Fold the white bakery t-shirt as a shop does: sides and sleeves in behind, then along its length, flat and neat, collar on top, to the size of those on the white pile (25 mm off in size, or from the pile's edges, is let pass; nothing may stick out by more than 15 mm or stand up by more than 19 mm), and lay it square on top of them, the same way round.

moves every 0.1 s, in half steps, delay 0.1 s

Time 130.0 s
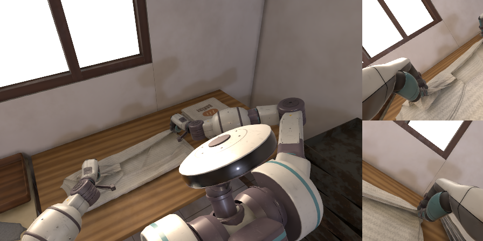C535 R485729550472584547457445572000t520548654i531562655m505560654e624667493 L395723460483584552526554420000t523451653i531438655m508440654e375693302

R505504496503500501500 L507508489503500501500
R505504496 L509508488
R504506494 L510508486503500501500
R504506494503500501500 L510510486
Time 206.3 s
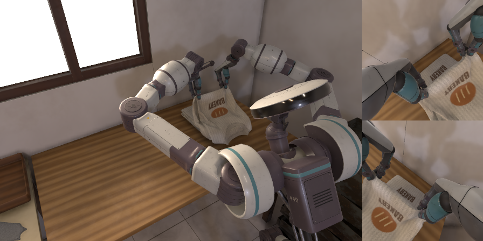C535 R562691605510596473434527570000t519546653i531563655m506563655e671658550 L519690577520596480534474410000t524457654i529435655m507437654e451649472

R485532524495500498500 L485530524497502497500
R485530524495500498500 L485530523497500497500
R485528523495500498500 L485528523496500495500
R485528523495500498500 L485528523496500495500e509510514
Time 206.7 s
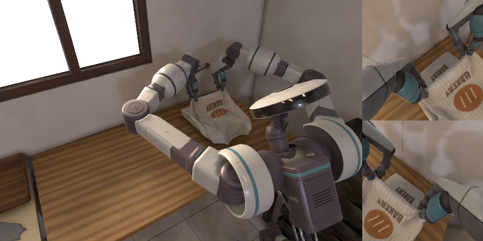C535 R558697610512594469434531569000t519546653i531563655m506563655e664661552 L516696582523594476532469410000t524457654i529435655m507437654e453654475

R485528523495500498500e470502505 L487528522494500496500
R487526522497500497500 L487526522495500498500
R487522522497500497500 L488524519497500497500
R488524519495500498500 L487524517496500495500
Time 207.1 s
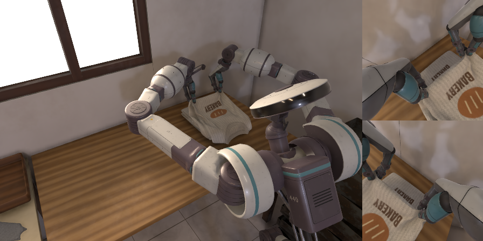C535 R556702614514593466435535567000t519546653i531563655m506563655e658661553 L513701587525593472531465412000t524457654i529435655m507437654e454655477

R488524519495500498500 L488524519496500495500
R488522519497500497500 L488524519497500497500
R487522517497500497500 L489520517497500497500
R490520514497498497500 L488518515497500497500
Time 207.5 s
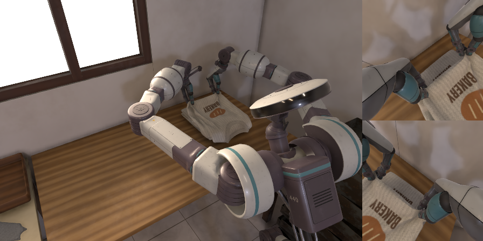C535 R553708619516591462436539566000t519546653i531563655m506563655e649664554 L510707591529591469530461413000t524457654i529435655m507437654e457660480

R490518514497498499500 L490520514
R491516516497500499500 L491518516499500496500
R490516514496500499500 L493516515497502497500
R491514512497500499500 L491514512497500497500
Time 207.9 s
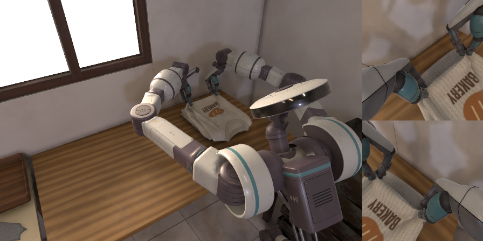C535 R551712622518589459436542564000t519546653i531563655m506563655e642666554 L508711594531589467529458414000t524457654i529435655m507437654e459662482

R494510506499500498500 L496510506
R499502503
L500498500
hold
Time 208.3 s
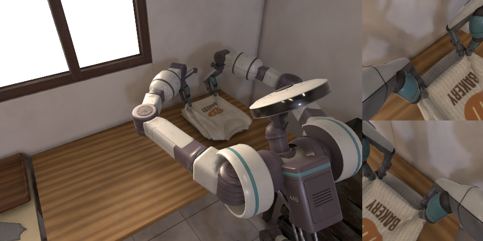C535 R550714623518589458436543563000t519546653i531563655m506563655e640666554 L507713595532589466528457414000t524457654i529435655m507437654e460663483

hold
hold
R499502503
L501500502
